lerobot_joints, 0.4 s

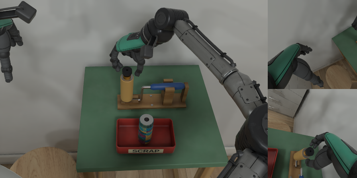R joints 116 59 -100 82 119 -64 -40, 595 -265 160, 1 -2 -100, 53 85 -1, 43, tips 15 18 124, 23 76 125, 7 76 125, -10 40 66, -21 39 60. L joints 118 25 -76 99 73 -97 71, 521 7 294, 0 0 -100, -100 0 0, 96, tips 15 12 123, 21 -106 124, 4 -106 125, -13 -107 122, -28 -104 102. Torso joints 183. Base. Camera 47 -195 708, 65 -11 -75, -13 -99 3
{"right_j1.pos": 116.2, "right_j2.pos": 59.3, "right_j3.pos": -100.3, "right_j4.pos": 82.4, "right_j5.pos": 119.0, "right_j6.pos": -63.5, "right_j7.pos": -40.4, "right_grip.pos": 45, "right_thumb_x.pos": 15.0, "right_thumb_y.pos": 17.6, "right_thumb_z.pos": 124.4, "right_index_x.pos": 23.4, "right_index_y.pos": 75.6, "right_index_z.pos": 125.3, "right_middle_x.pos": 6.6, "right_middle_y.pos": 75.6, "right_middle_z.pos": 125.1, "right_ring_x.pos": -9.5, "right_ring_y.pos": 40.2, "right_ring_z.pos": 65.8, "right_little_x.pos": -21.2, "right_little_y.pos": 39.1, "right_little_z.pos": 59.7, "left_j1.pos": 118.4, "left_j2.pos": 25.4, "left_j3.pos": -76.3, "left_j4.pos": 99.4, "left_j5.pos": 72.8, "left_j6.pos": -97.5, "left_j7.pos": 70.7, "left_grip.pos": 100, "left_thumb_x.pos": 15.1, "left_thumb_y.pos": 12.0, "left_thumb_z.pos": 123.1, "left_index_x.pos": 21.1, "left_index_y.pos": -105.7, "left_index_z.pos": 124.2, "left_middle_x.pos": 4.0, "left_middle_y.pos": -106.2, "left_middle_z.pos": 125.3, "left_ring_x.pos": -12.5, "left_ring_y.pos": -106.9, "left_ring_z.pos": 121.6, "left_little_x.pos": -28.1, "left_little_y.pos": -104.4, "left_little_z.pos": 102.2, "t1.pos": 183.2, "forward.pos": 0.0, "left.pos": 0.0, "turn_left.pos": 0.0}

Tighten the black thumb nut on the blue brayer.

{"right_j1.pos": 108.6, "right_j2.pos": 37.9, "right_j3.pos": -93.2, "right_j4.pos": 46.5, "right_j5.pos": 130.1, "right_j6.pos": -99.4, "right_j7.pos": -95.2, "right_grip.pos": 45, "right_thumb_x.pos": 14.9, "right_thumb_y.pos": 17.6, "right_thumb_z.pos": 124.4, "right_index_x.pos": 23.4, "right_index_y.pos": 75.7, "right_index_z.pos": 125.3, "right_middle_x.pos": 6.6, "right_middle_y.pos": 75.5, "right_middle_z.pos": 125.1, "right_ring_x.pos": -9.5, "right_ring_y.pos": 39.6, "right_ring_z.pos": 65.2, "right_little_x.pos": -20.7, "right_little_y.pos": 38.7, "right_little_z.pos": 59.9, "left_j1.pos": 118.1, "left_j2.pos": 25.5, "left_j3.pos": -76.4, "left_j4.pos": 99.4, "left_j5.pos": 72.6, "left_j6.pos": -97.3, "left_j7.pos": 70.7, "left_grip.pos": 100, "left_thumb_x.pos": 15.1, "left_thumb_y.pos": 12.0, "left_thumb_z.pos": 123.1, "left_index_x.pos": 21.1, "left_index_y.pos": -105.7, "left_index_z.pos": 124.2, "left_middle_x.pos": 4.0, "left_middle_y.pos": -106.2, "left_middle_z.pos": 125.3, "left_ring_x.pos": -12.5, "left_ring_y.pos": -106.9, "left_ring_z.pos": 121.6, "left_little_x.pos": -28.1, "left_little_y.pos": -104.4, "left_little_z.pos": 102.2, "t1.pos": 185.1, "forward.pos": 0.0, "left.pos": 0.0, "turn_left.pos": 0.0}
